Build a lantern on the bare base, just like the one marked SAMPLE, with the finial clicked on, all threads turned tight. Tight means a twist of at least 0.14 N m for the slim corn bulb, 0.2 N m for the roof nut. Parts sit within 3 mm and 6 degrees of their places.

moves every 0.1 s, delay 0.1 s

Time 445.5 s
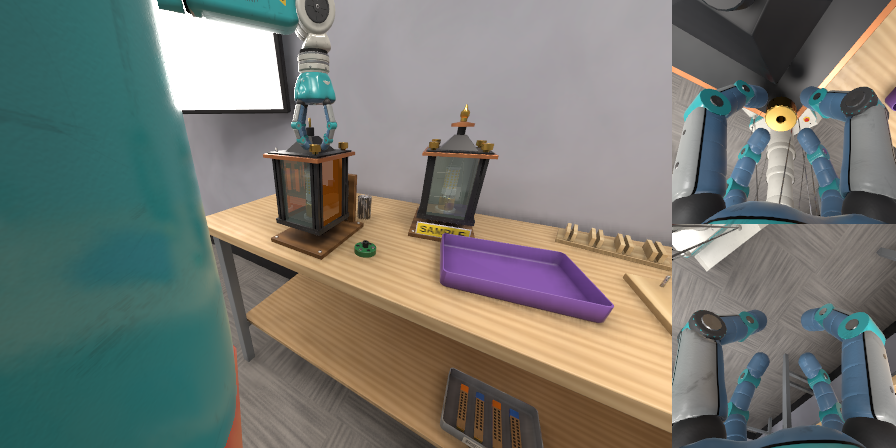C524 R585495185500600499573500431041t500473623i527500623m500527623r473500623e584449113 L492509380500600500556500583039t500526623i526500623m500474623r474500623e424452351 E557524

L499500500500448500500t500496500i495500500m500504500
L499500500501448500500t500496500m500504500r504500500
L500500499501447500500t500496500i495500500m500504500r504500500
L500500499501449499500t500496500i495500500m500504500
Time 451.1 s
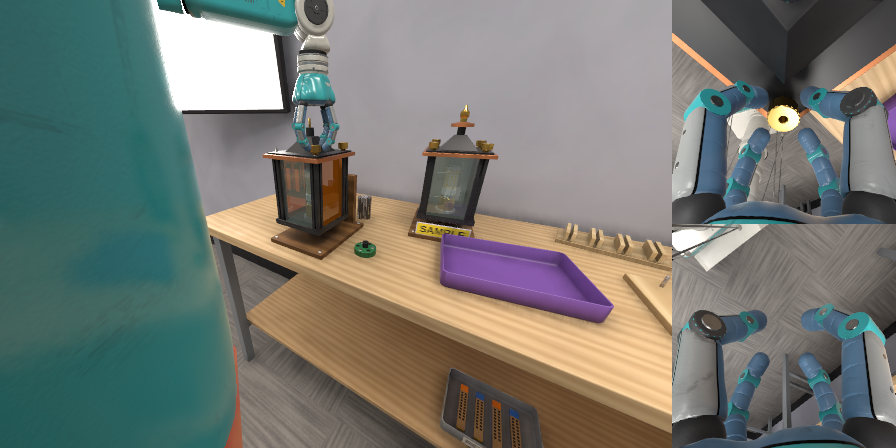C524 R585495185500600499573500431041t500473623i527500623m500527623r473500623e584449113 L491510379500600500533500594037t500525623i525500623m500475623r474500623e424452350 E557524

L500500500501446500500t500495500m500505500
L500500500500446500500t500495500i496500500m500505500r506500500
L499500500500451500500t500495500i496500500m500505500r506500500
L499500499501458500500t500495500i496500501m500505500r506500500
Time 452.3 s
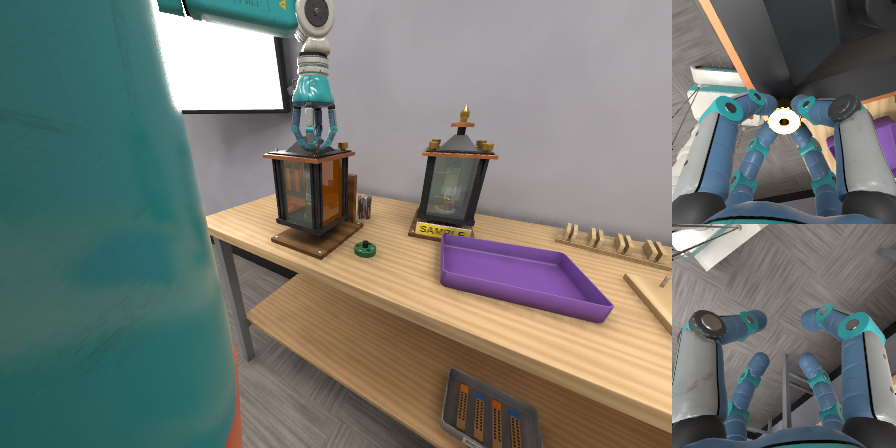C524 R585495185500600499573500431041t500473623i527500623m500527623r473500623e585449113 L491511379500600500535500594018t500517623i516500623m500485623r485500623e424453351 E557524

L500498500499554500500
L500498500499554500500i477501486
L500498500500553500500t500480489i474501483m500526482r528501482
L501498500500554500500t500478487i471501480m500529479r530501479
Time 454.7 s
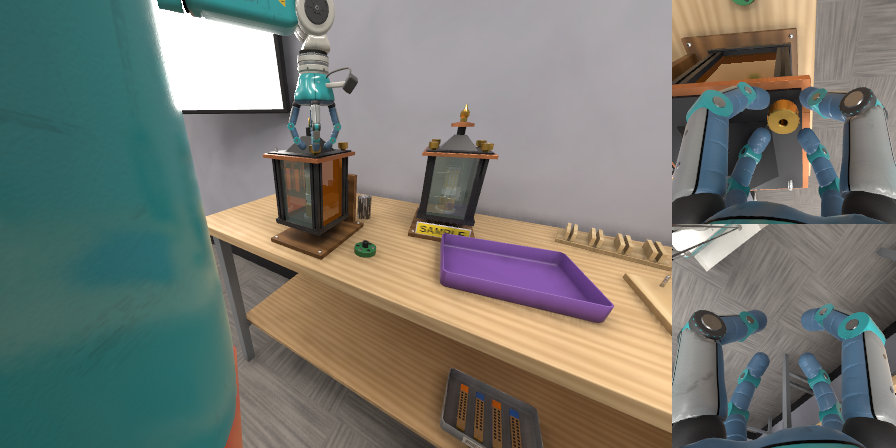C524 R585495185500600499573500431041t500473623i527500623m500527623r473500623e584449113 L491510379500600500532500405039t500526623i525500623m500474623r473500623e424452350 E557524

L499499500501446500500
L500499500501446500500r501500500
L500498500501446499500
L499498500501446499500
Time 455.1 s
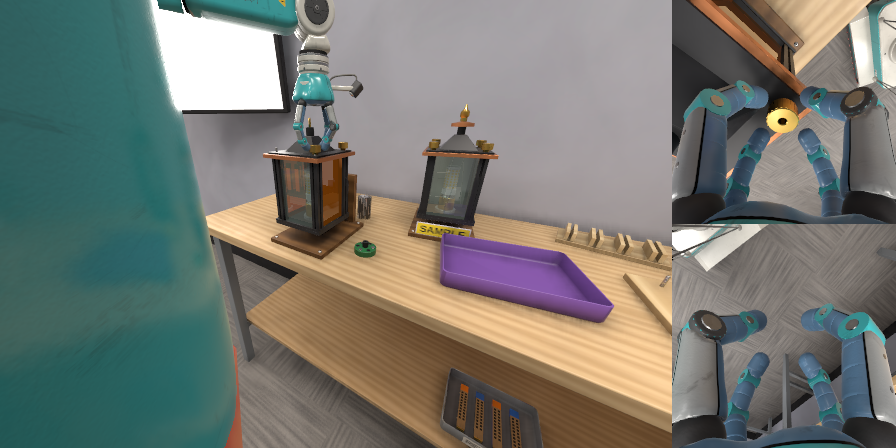C524 R585495185500600499573500431041t500473623i527500623m500527623r473500623e584449113 L491510379500600500595500469039t500526623i526500623m500474623r474500623e424452350 E557524

L499499499500447500500
L500499499500446500500
L500499500501446500500
L499499500501446500500
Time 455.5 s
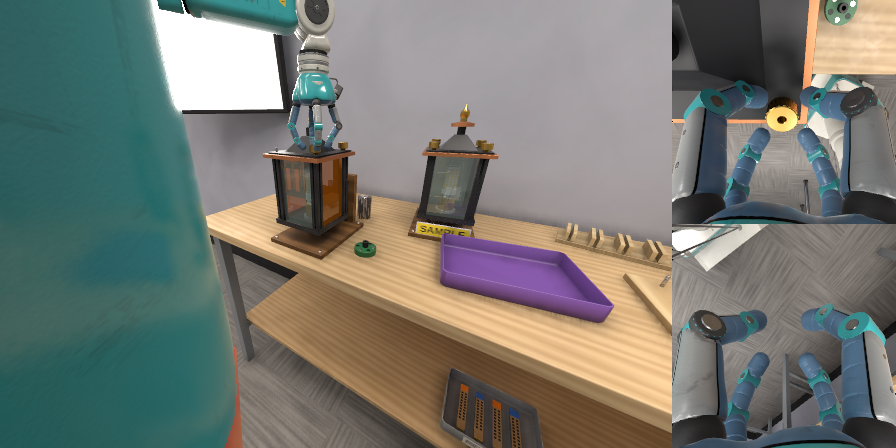C524 R585495185500600499573500431041t500473623i527500623m500527623r473500623e584449113 L491510379500600500587500549039t500526623i526500623m500474623r474500623e424452350 E557524

L499499499501446499500
L500499500501446499500
L500499500501446500500t500496500i496500500m500505500r504500500
L500499500500446500500
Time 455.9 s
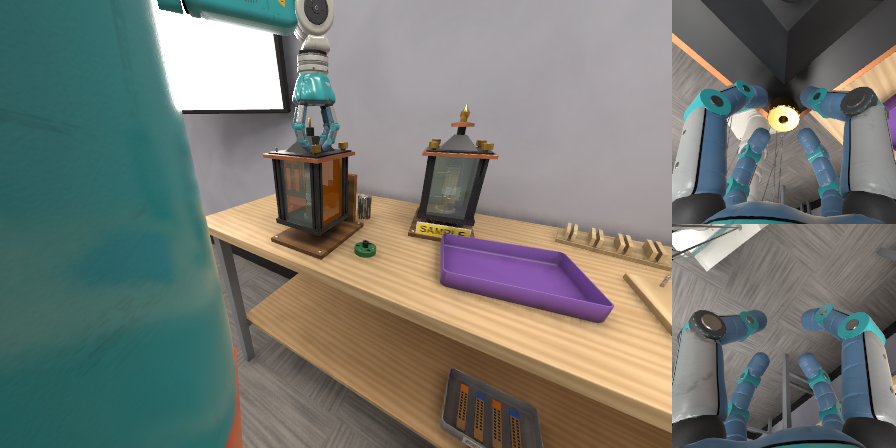C524 R585495185500600499573500431041t500473623i527500623m500527623r473500623e584449113 L491510379500600500533500594037t500525623i525500623m500475623r475500623e424452350 E557524

L499500499500446500500t500496500i496500500m500505500r504500500
L499500499501447500500t500496500i495500500m500505500r504500500
L500500500501451500500t500496500m500505500r504500500
L500499500500459499500t500496500i495500500m500505500r504500500
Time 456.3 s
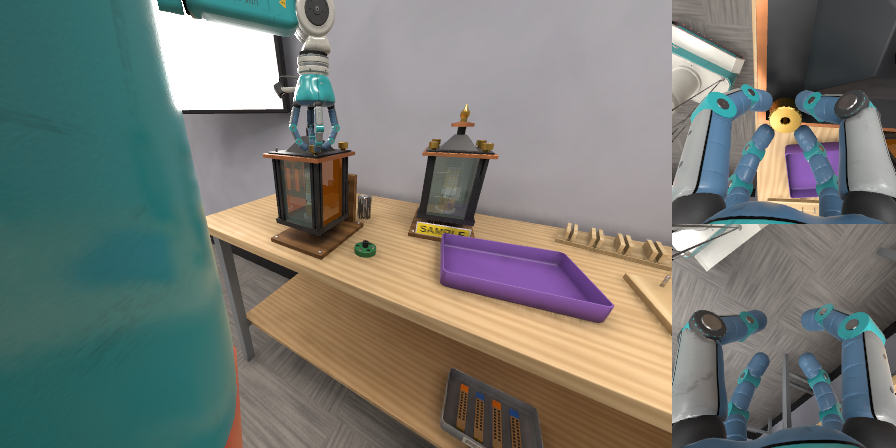C524 R585495185500600499573500431041t500473623i527500623m500527623r473500623e584449113 L491510379500600500456500590026t500520623i520500623m500481623r479500623e424453351 E557524

L499499500500472499500t500496500i495500500m500506500r504500500
L499499499500486500500t500501500i495500500m500506500r504500500
Lt500501500i501500500m500501499r505500500
Lt500491496i489500494m500513493r512500494
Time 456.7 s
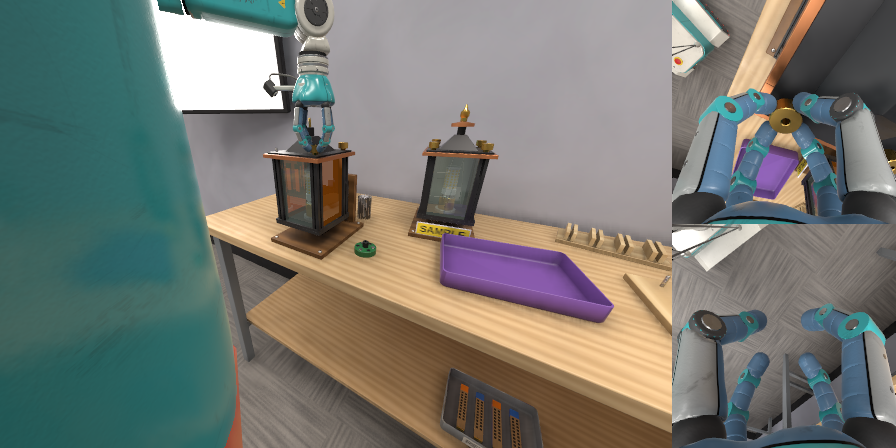C524 R585495185500600499573500431041t500473623i527500623m500527623r473500623e584449113 L491510379500600500434500575023t500520623i517500624m500484624r482500624e424453351 E557524

Lt500482491i477500486m500524485r523500486
L499499500t500481490i475500485m500525484r524500485
Lm500524485
L498498500
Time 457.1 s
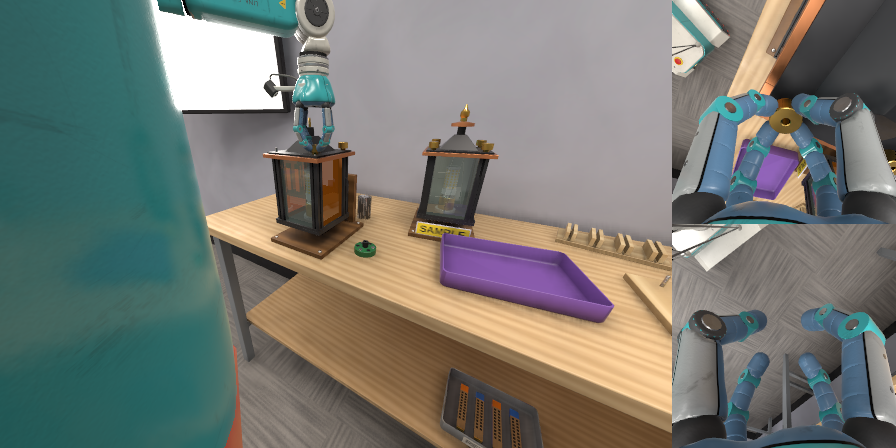C524 R585495185500600499573500431041t500473623i527500623m500527623r473500623e584449113 L491511379500600499434500575019t500518623i516500622m500486623r484500623e424453351 E557524

Lr524500485
Lt500481490i475500484m500526483r525500484
Lt500479488i472500481m500529480r528500481
Lt500477486i469500478m500531477r531500478
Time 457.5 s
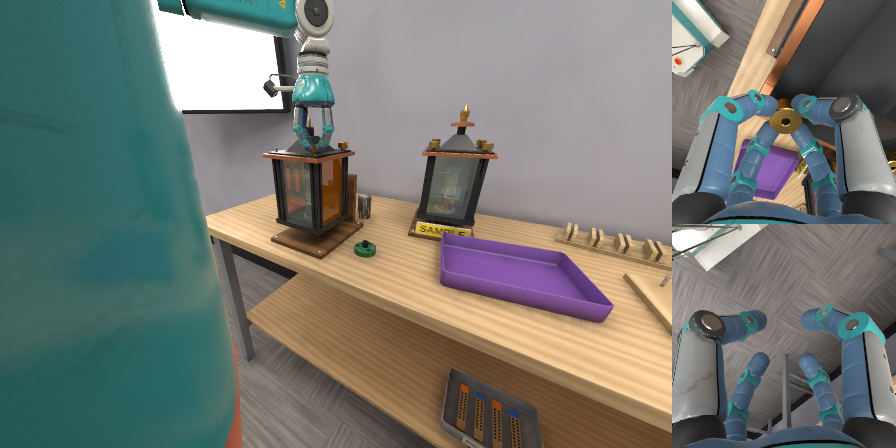C524 R585495185500600499573500431041t500473623i527500623m500527623r473500623e584449113 L491511379500600499434500575018t500517623i515500622m500486623r484500622e424453350 E557524

L498498500500502500500m500532476
L499498500500513500500
L499498500500526500500
L499498500500539500500
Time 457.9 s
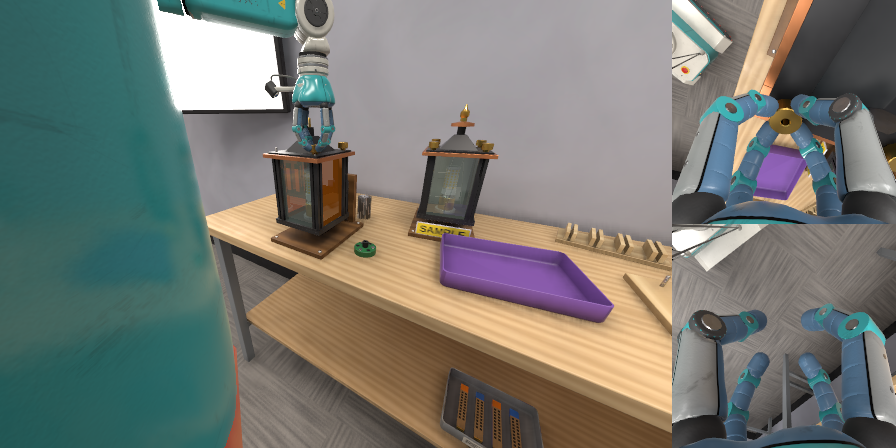C524 R585495185500600499573500431041t500473623i527500623m500527623r473500623e584449113 L491511379500600499457500590018t500517623i515500622m500486623r484500622e424453350 E557524

L499498500500548500500
L499498500500553500500
L499498500500554501500
L500498500499554501500
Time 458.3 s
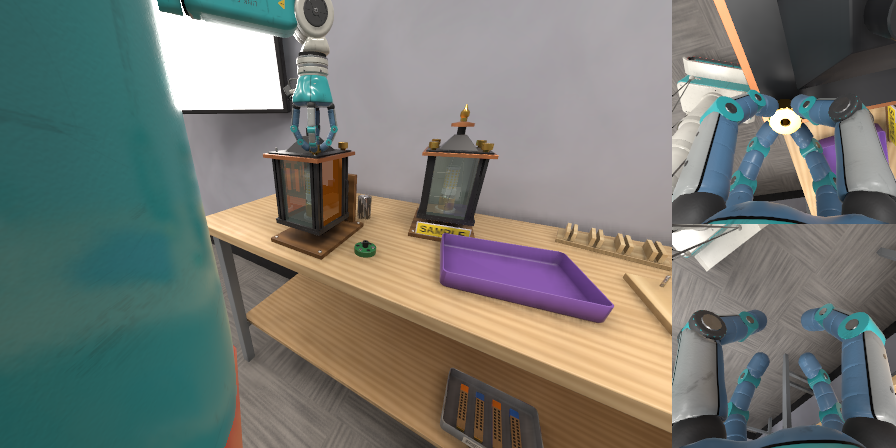C524 R585495185500600499573500431041t500473623i527500623m500527623r473500623e584449113 L491511379500600500526500597018t500517623i515500622m500486623r484500622e424453350 E557524

L500498500499554500500
L500498500499554500500
L500498500500553500500
L500498499500554500500
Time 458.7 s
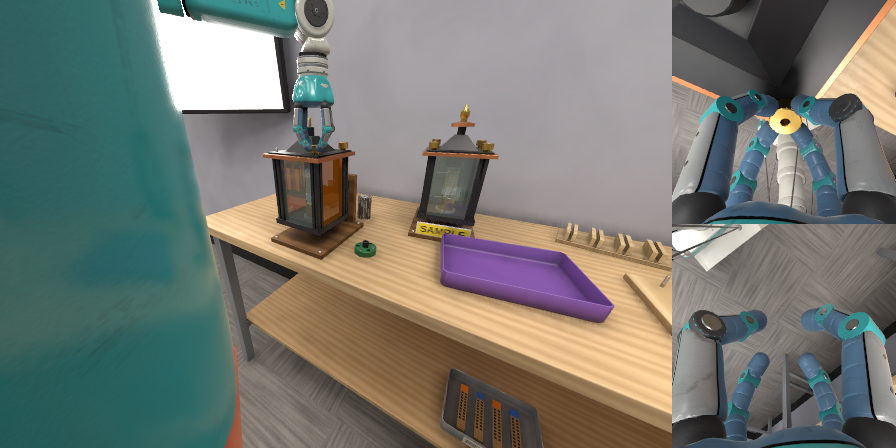C524 R585495185500600499573500431041t500473623i527500623m500527623r473500623e584449113 L491511379500600500592500538018t500517622i515500622m500486623r484500622e424453350 E557524

L500498499499555500500
L500498499499554501500
L500498499499554501500
L500498499499555500500
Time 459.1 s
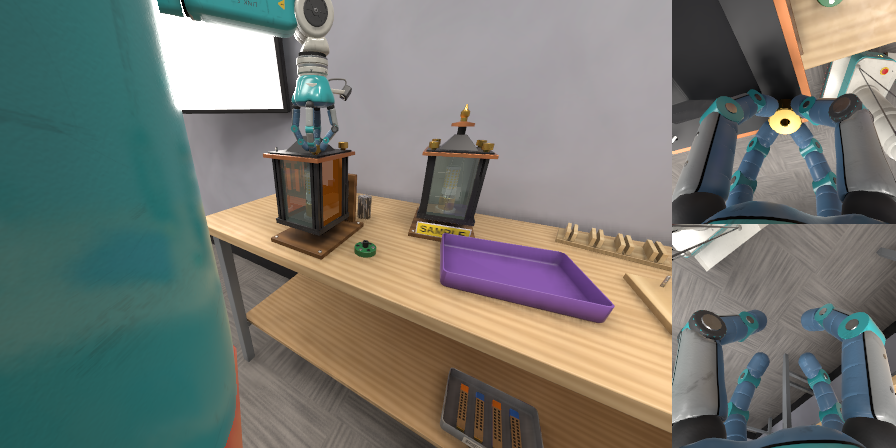C524 R585495185500600499573500431041t500473623i527500623m500527623r473500623e584449113 L491511379500600500594500467018t500517622i515500622m500485623r484500622e424453350 E557524

L500498498499554500500
L500498498500553500500t500477485i470499478r530499478
L500498498500554501500i469499478r530499478
L500498498499554501500i469499478r530499478
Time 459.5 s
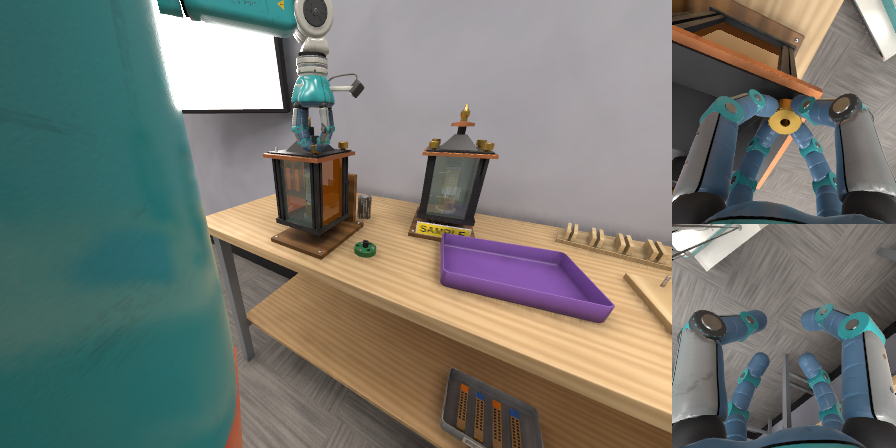C524 R585495185500600499573500431041t500473623i527500623m500527623r473500623e584449113 L491511380500600501541501409018t500517622i515500622m500485623r484500622e423454350 E557524

L500498498499554501500i469498478r530498478
L499498498499554500500i470498478r530498478
L499498498499553500500t500481489i474499484m500527482r526499484
L499498498499545501500t500493497i489499495m500511495r511499495
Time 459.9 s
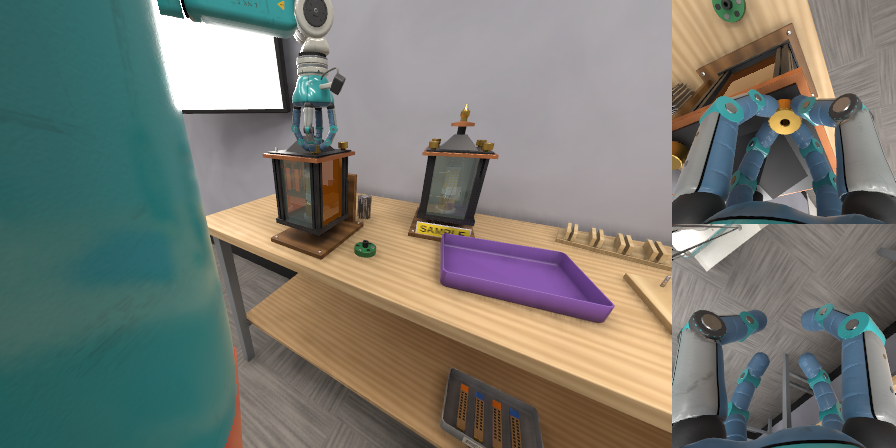C524 R585495185500600499573500431041t500473623i527500623m500527623r473500623e584449113 L491511380501600500461500408018t500517622i515500622m500485623r484500622e423454350 E557524

L499498498500534501500t500501500i501500500m500499500r499500500e502497500
L499498498500509500500t500502500i502500500m500498500r498500500
L498498498500482500500t500503500i503500500m500498500r498500500
L498499499500462500500t500504499i504500499m500497499r497500499
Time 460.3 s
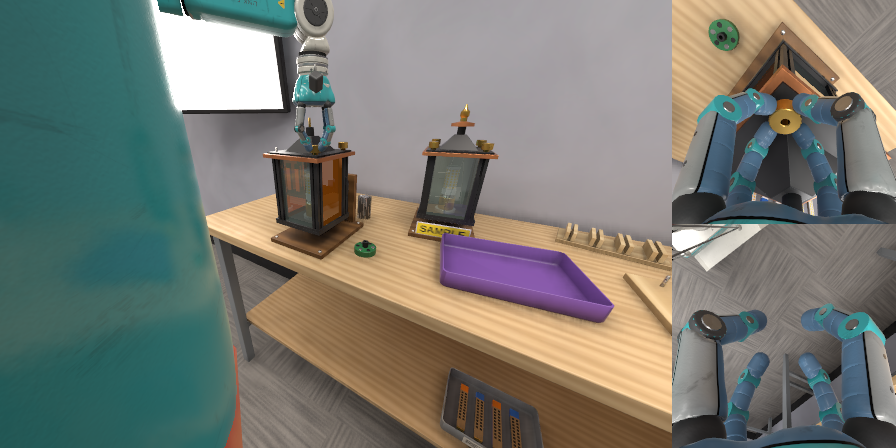C524 R585495185500600499573500431041t500473623i527500623m500527623r473500623e584449113 L491510379500600500447500415024t500519623i518500623m500481624r481500623e423453350 E557524

L499498500501451500500t500506500i507500500m500492499r493500499
L499497500501447500500i507500500m500491499r493500500
L500497500500446499500t500504501m500493500
L500498500500445499500i503500501m500497501
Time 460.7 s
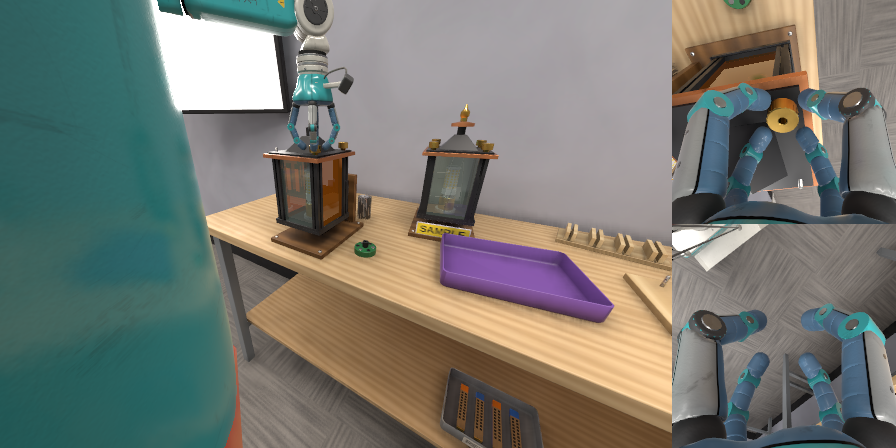C524 R585495185500600499573500431041t500473623i527500623m500527623r473500623e584449113 L491510379501600500533500405038t500525623i525500623m500473623r474500623e423453350 E557524

L499499500501446500500
L499499500501446500500m500501500
L500499499501446500500
L500499499501446499500
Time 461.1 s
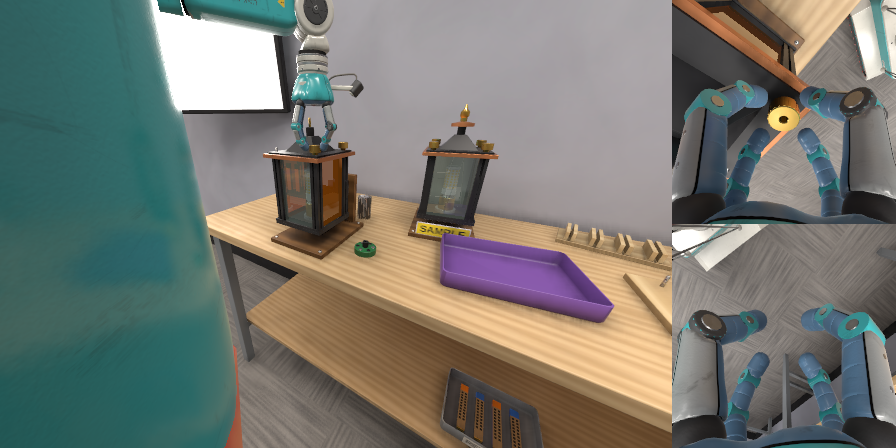C524 R585495185500600499573500431041t500473623i527500623m500527623r473500623e584449113 L491510379500600500592500460039t500526623i526500623m500474623r474500623e424453351 E557524

L500499500501447499500
L499498500500447500500
L499498500500446500500
L500499500501446499500
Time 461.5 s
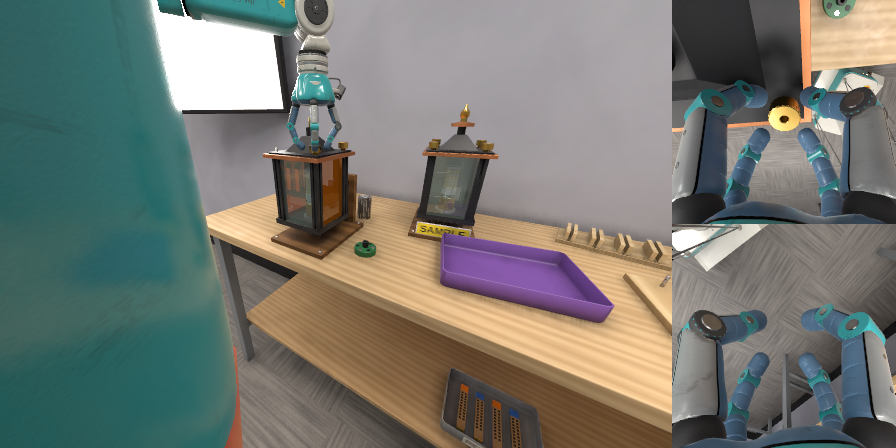C524 R585495185500600499573500431041t500473623i527500623m500527623r473500623e584449113 L491510379500600500592500540039t500526623i526500623m500474623r474500623e424453351 E557524

L500499500501446499500
L499499499501446500500
L499499499501446500500t500497500i496500500m500503500r503500500
L500499500501447500500t500495500i494500500m500505500r504500500
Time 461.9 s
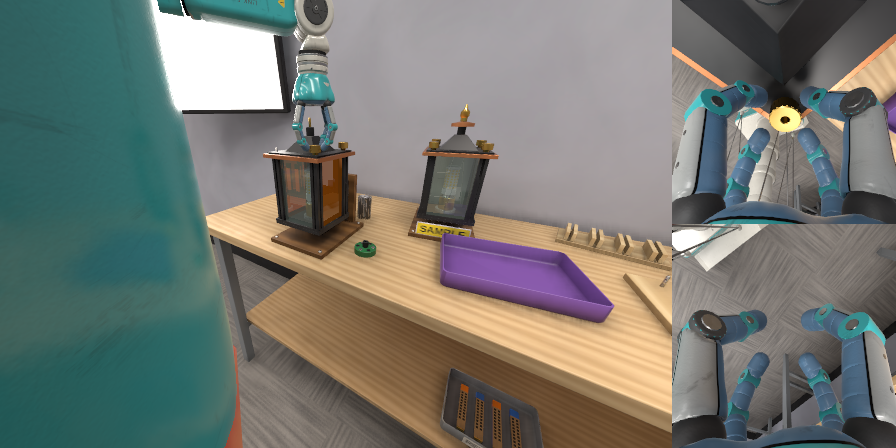C524 R585495185500600499573500431041t500473623i527500623m500527623r473500623e584449113 L491510379500600500533500594036t500525623i525500623m500475623r475500623e423453350 E557524

L500500500500447500500t500495500r504500500
L500500500500446499500t500495500i494500500m500505500r504500500
L499500500501447499500t500495500i494500500m500505500r504500500
L499500499501454500500t500495500i494500500m500505500r504500500
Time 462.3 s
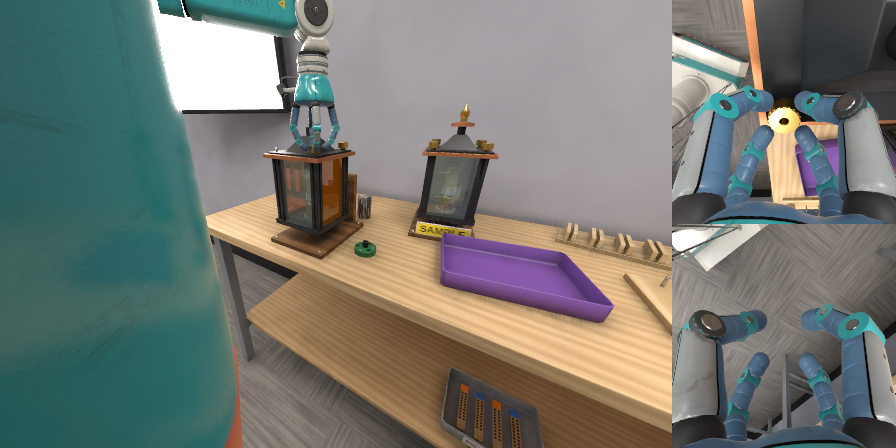C524 R585495185500600499573500431041t500473623i527500623m500527623r473500623e584449113 L491511379500600500455500589024t500518623i518500624m500480623r479500623e423453350 E557524

L500499499500466500500t500495500i494500499m500505500r504500500e502497500
L500499500500492500500t500499500i494500499m500505500r504500500
L500499500500519500500t500496498i494500497m500505498r504500498
L500499499500538500500t500486493i480500489m500518490r517500491
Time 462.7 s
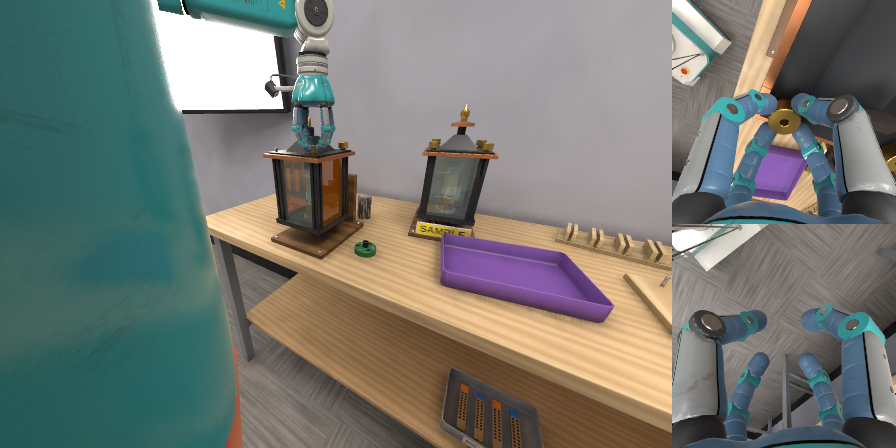C524 R585495185500600499573500431041t500473623i527500623m500527623r473500623e584449113 L491510379500600500450500587021t500517624i516500624m500483624r482500623e424453350 E557524

L500499500499549500500t500478487i470500479m500528481r528500482
L500498500499553500500t500475484i466500475m500531477r531500478
L500498499500554500500t500478486i469500478m500529480r528500481
L500498499500554500500t500483490i476500484m500522486r521500487
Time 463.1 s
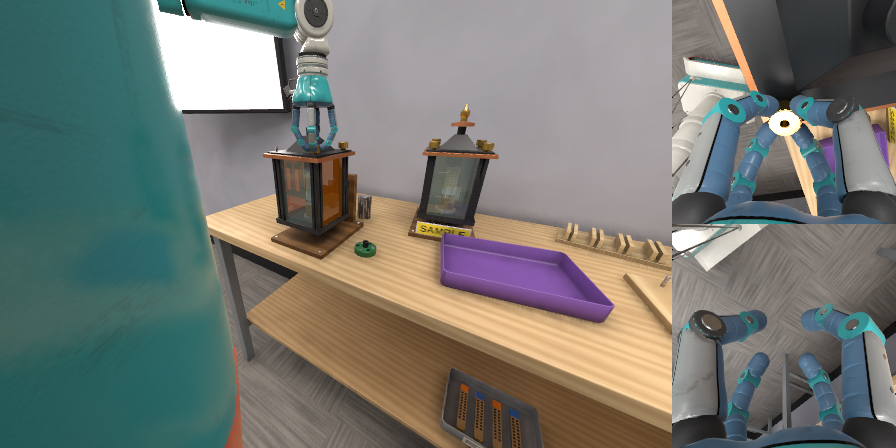C524 R585495185500600499573500431041t500473623i527500623m500527623r473500623e584449113 L491511379500600500525500597018t500516623i515500623m500484622r483500622e424453350 E557524

L500498499499554501500t500481489i473500482m500525484r524500486
L500498499499554501500t500479487i470500479m500528481r527500483
L500498499499553500500t500477484i467500475m500531477r530500479
L500498498499554500500t500479486i469500478m500529480r528500482
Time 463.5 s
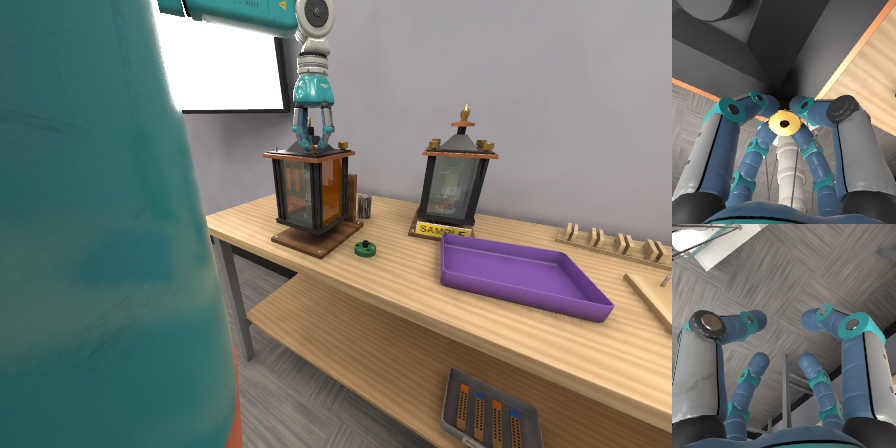C524 R585495185500600499573500431041t500473623i527500623m500527623r473500623e584449113 L491511380500600500593500538018t500515623i515500623m500484622r483500622e424453350 E557524

L499498498499554500500t500478486i469500477m500529479r528500481
L499498498499554500500t500477485i467500475m500531477r529500479
L499498498500555500500
L499498498500554501500
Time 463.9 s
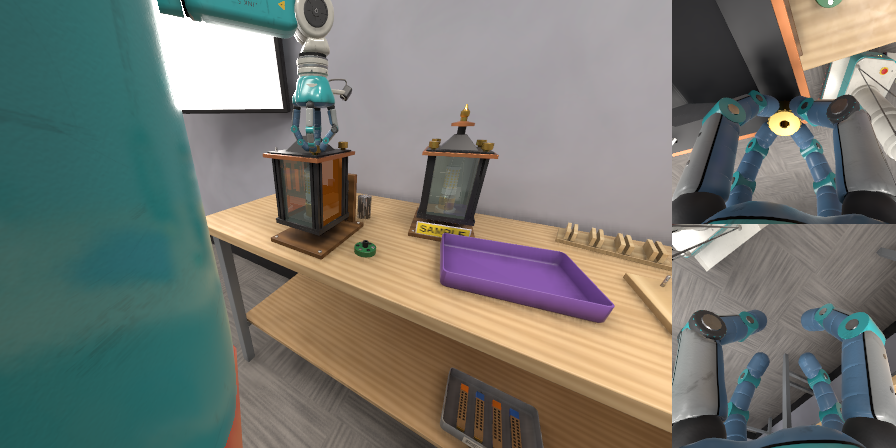C524 R585495185500600499573500431041t500473623i527500623m500527623r473500623e584449113 L491511379500600500595500467018t500515622i515500623m500484622r484500622e423453350 E557524

L499498498499554501500
L499498499499554501500
L498498499499554501500
L498497499499553501500t500479487i469500478m501529480r527500482
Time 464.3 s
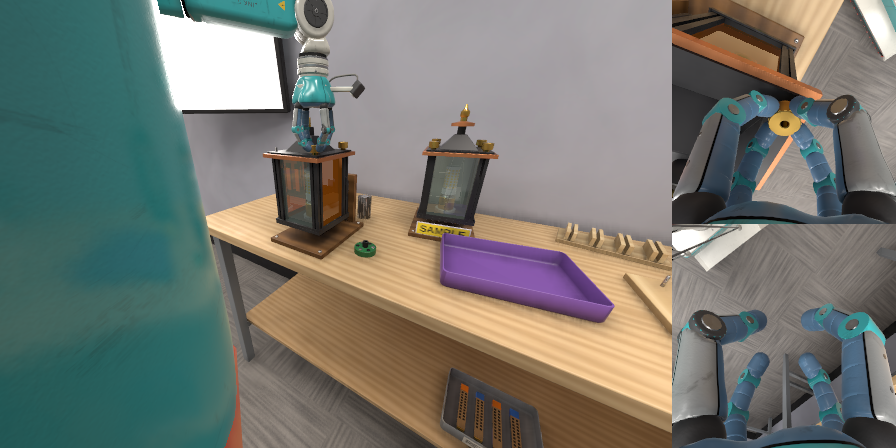C524 R585495185500600499573500431041t500473623i527500623m500527623r473500623e584449113 L491511379500600500531500405018t500515622i515500623m500484622r484500622e423454351 E557524

L498498499499554501500t500478486i469500477m501530479r528500481
L498498499499554500500t500477485i467500475m501531477r529500480
L498498499499553500500t500481489i472500481m501526483r524500485
L498497500500546501500t500493497i488500495m500511495r510500496
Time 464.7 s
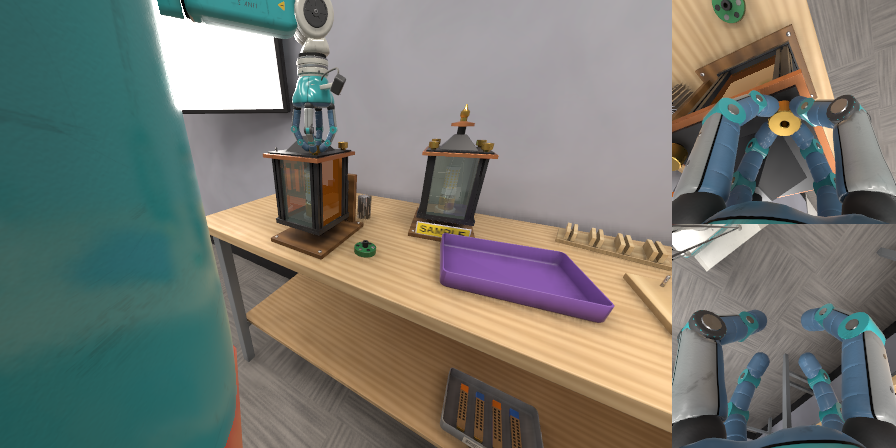C524 R585495185500600499573500431041t500473623i527500623m500527623r473500623e584449113 L491511379501600500461500408018t500515622i515500623m500484622r483500622e423454350 E557524

L498497500500536501500t500501500i501500500m500499500r499500500e501498500
L498498500500521500500t500502500i502500500m500498500r498500500
L499498500500507500500t500503499i503500499m500497499r497500499
Lt500503499i503500499m500497499r497500499
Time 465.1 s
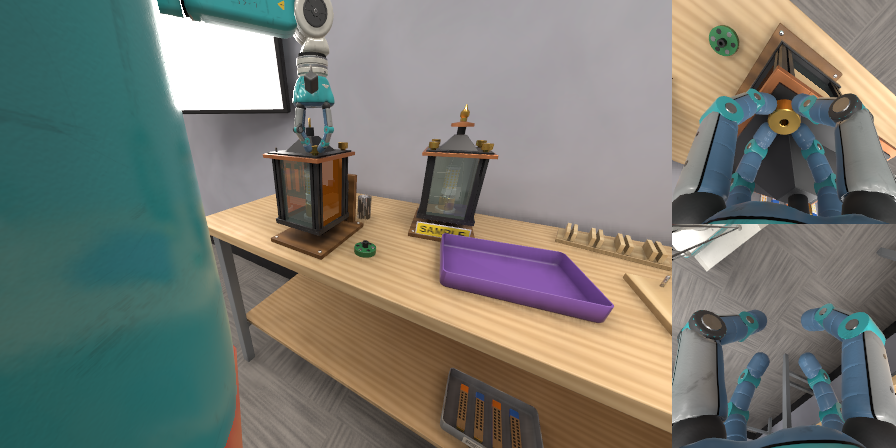C524 R585495185500600499573500431041t500473623i527500623m500527623r473500623e584449113 L491511379500600500432500427023t500518623i518500624m500481623r481500622e423453350 E557524

Lt500507500i509500499m500492500r493500500
Li508500500m500493501r494500501
Lt500505501
L499499499500496500500
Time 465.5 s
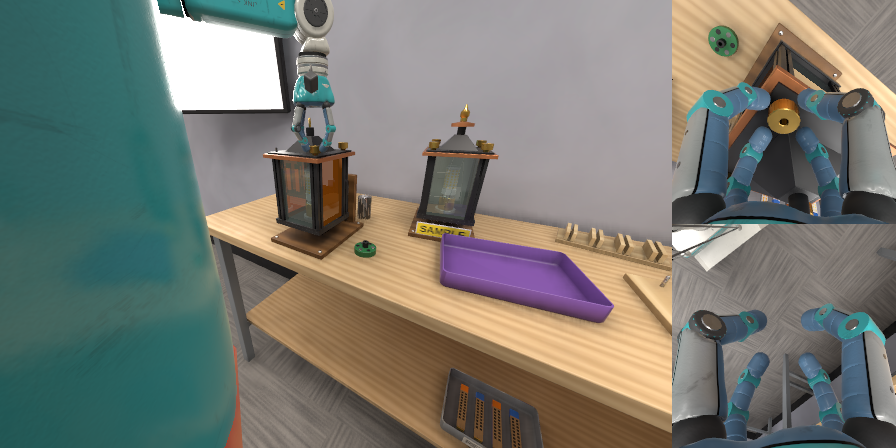C524 R585495185500600499573500431041t500473623i527500623m500527623r473500623e584449113 L491511379500600500433500426037t500525623i526500623m500474623r475500623e424453351 E557524

L499499499500484500500i501500500
L499499500501470500500
L500498500501457500500
L500498500501450499500
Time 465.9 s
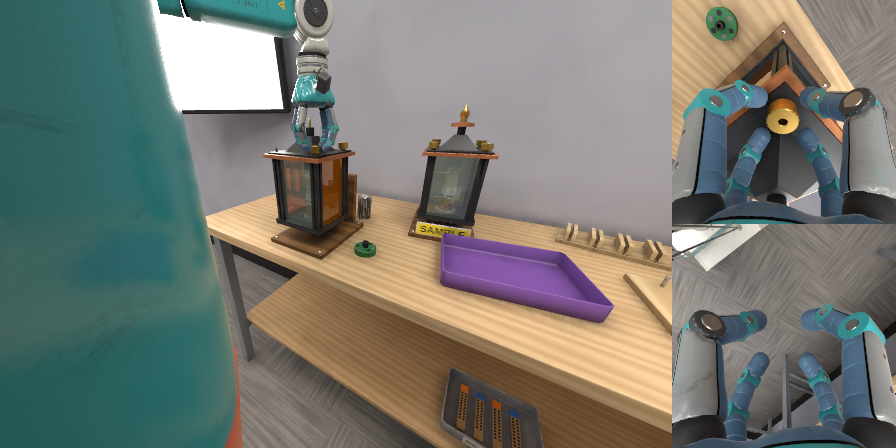C524 R585495185500600499573500431041t500473623i527500623m500527623r473500623e584449113 L491511379500600500469500405038t500526623i526500623m500474623r475500623e424454351 E557524

L500498500501447499500
L499498499500446499500
L499498499500447499500
L499498500501446500500
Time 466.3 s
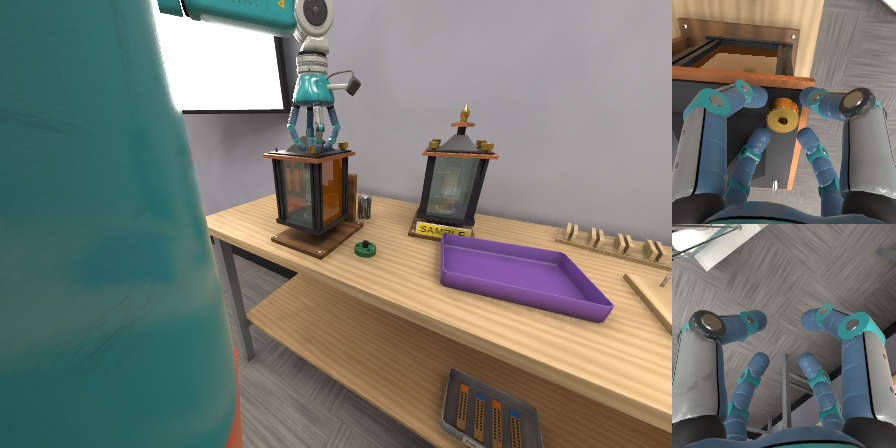C524 R585495185500600499573500431041t500473623i527500623m500527623r473500623e584449113 L491510379501600500548500412038t500526623i526500623m500474623r475500623e423453350 E557524

L500499500501446500500
L500499500501447499500
L500499500501447499500
L499499499500446500500
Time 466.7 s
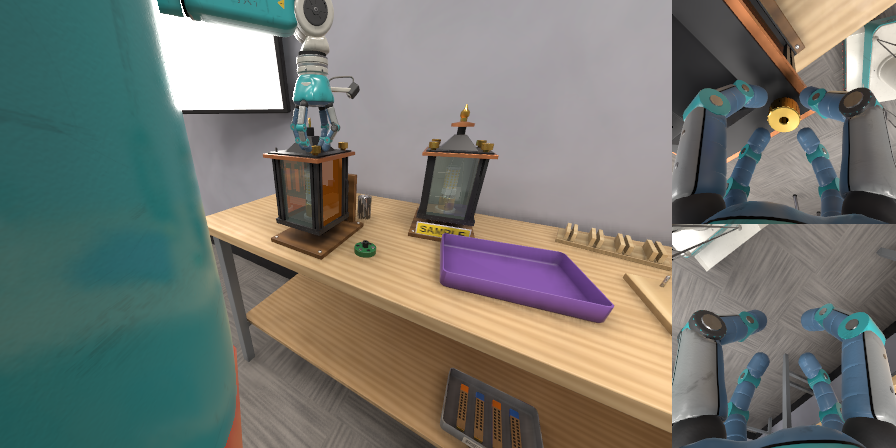C524 R585495185500600499573500431041t500473623i527500623m500527623r473500623e584449113 L491510379500600501597500475038t500526623i526500623m500474623r475500623e423453350 E557524

L499499499500446500500
L500499500501446500500
L500499500501447500500
L500498500501446499500e500496499
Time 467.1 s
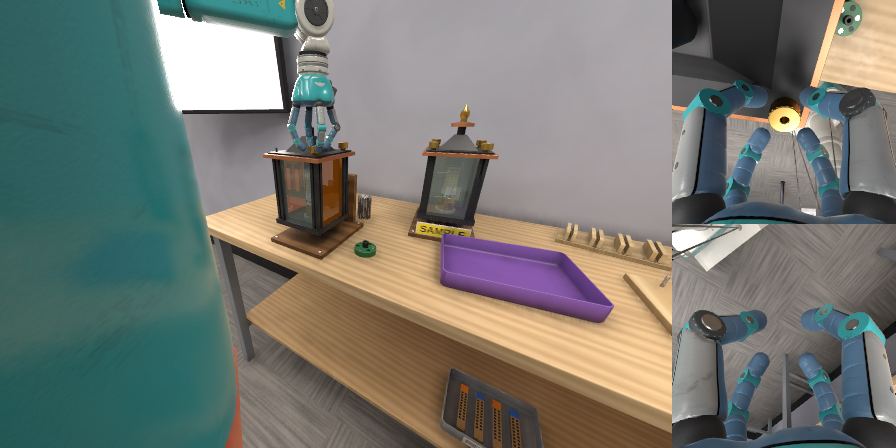C524 R585495185500600499573500431041t500473623i527500623m500527623r473500623e584449113 L491510379499600500584501554038t500526623i526500623m500474623r475500623e424454351 E557524

L500498500501446499500
L500498499501446499500t500495500i495500500m500505500r504500500
L499501499500447500500
L499500500500446500500t500495500m500505500
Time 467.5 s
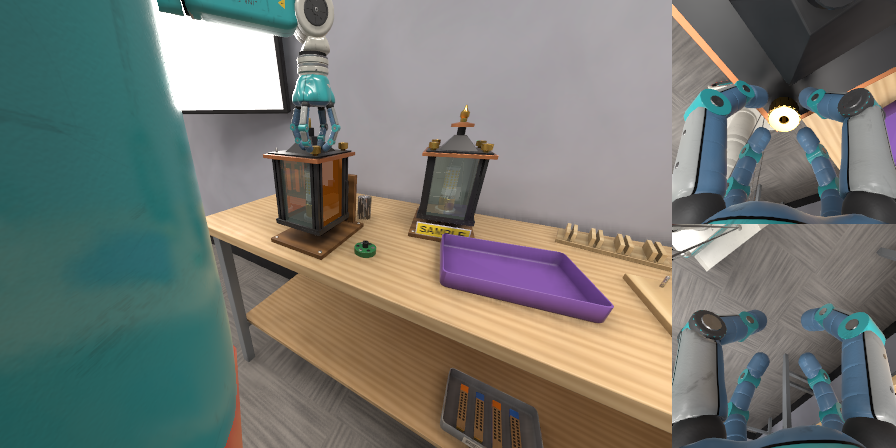C524 R585495185500600499573500431041t500473623i527500623m500527623r473500623e584449113 L491511379500600500517500599032t500522623i523500623m500477623r477500623e424453351 E557524

L499500500501446500500t500495500i495500500m500505500r504500500
L499500500501448500500t500495500i495500500m500505500r504500500
L499500500500457499500t500495500i495500500m500505500r504500500
L500499500500473499500t500494500i495500500m500506500r504500500
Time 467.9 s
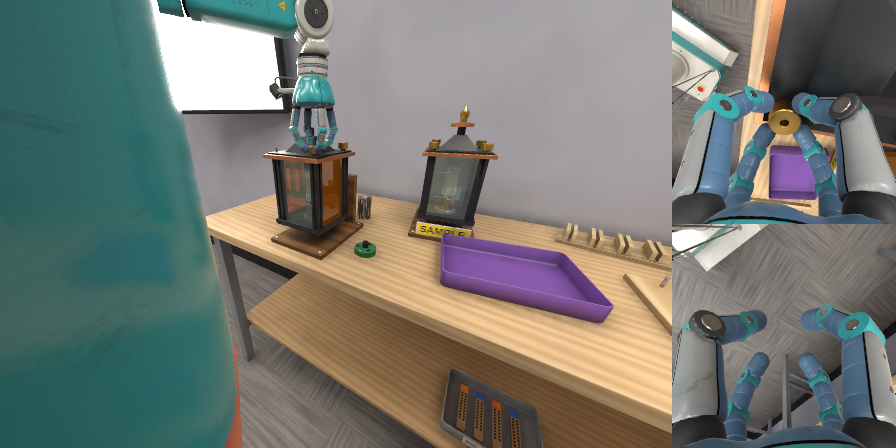C524 R585495185500600499573500431041t500473623i527500623m500527623r473500623e584449113 L491511379500600499441501581022t500517624i518500623m500481624r481500623e424453350 E557524

L500499499500500500500t500500499i495500500m500501499r502500500
L500499499500526501500t500496498i497500499m500505498r503500499
L500499499500543501500t500487493i484500491m500518490r516500492
L500499500499551500500t500478488i473500482m500529482r528500483
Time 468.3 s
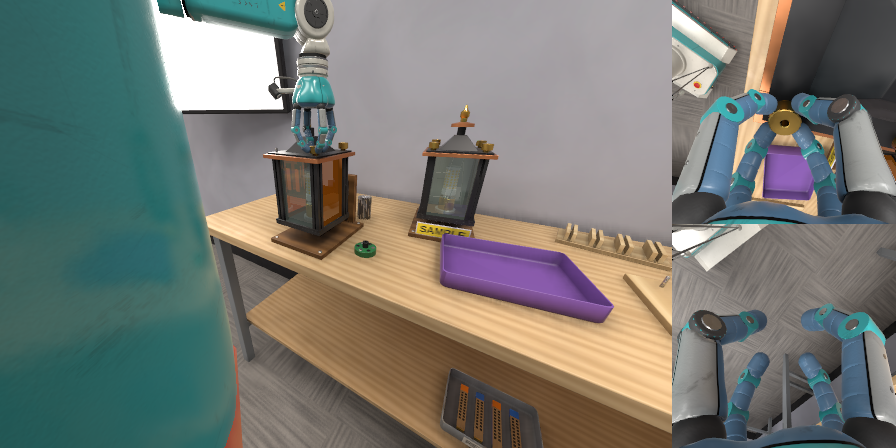C524 R585495185500600499573500431041t500473623i527500623m500527623r473500623e584449113 L491511379499600500481500598019t500516623i515500623m500484623r483500623e424453351 E557524

L500498500499553500500t500474483i469500476m500533476r532500477
L500498499500553500500t500475484i470500478m500532477r531500478
L500498499500553500500t500476484
L500498499499554500500
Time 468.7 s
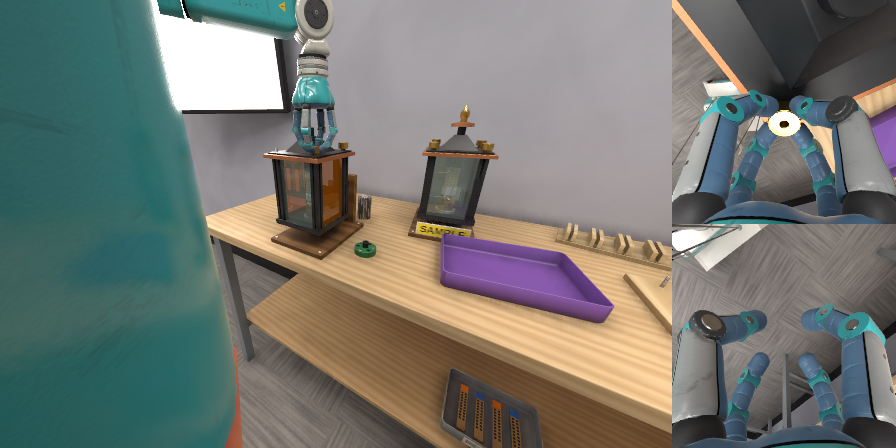C524 R585495185500600499573500431041t500473623i527500623m500527623r473500623e584449113 L491511379500600500549500587018t500515623i515500622m500484623r484500622e424454350 E557524

L500498499499555501500
L499497499499554501500
L499497499499554500500
L499497499500554500500
